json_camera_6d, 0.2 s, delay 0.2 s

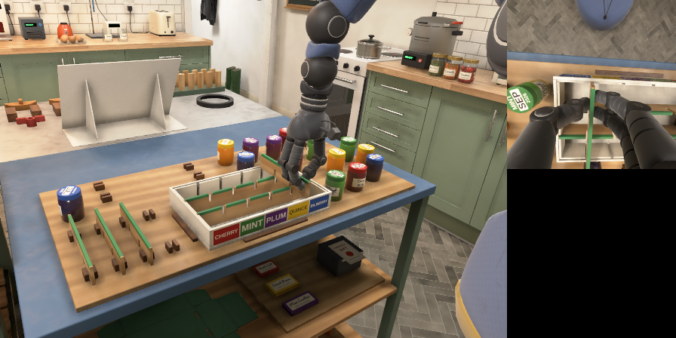R 116 24 949, -10 91 40, -83 15 -54, 0, tips 0 -11 176, 15 10 177, -15 11 177. Base. Camera 525, 5 -90 -43
{"arm": {"position": [0.116, 0.024, 0.949], "rotation": [0.550, 0.389, -0.739, -0.829, 0.146, -0.540], "gripper": 0.000, "thumb": [0.000, -0.011, 0.176], "index": [0.015, 0.010, 0.177], "middle": [-0.015, 0.011, 0.177]}, "base": [0.000, 0.000, 0.000]}

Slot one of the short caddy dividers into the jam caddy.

{"arm": {"position": [0.116, 0.026, 0.952], "rotation": [0.550, 0.391, -0.738, -0.829, 0.146, -0.540], "gripper": 0.000, "thumb": [0.000, 0.016, 0.160], "index": [0.015, -0.012, 0.166], "middle": [-0.015, -0.013, 0.166]}, "base": [0.000, 0.000, 0.000]}
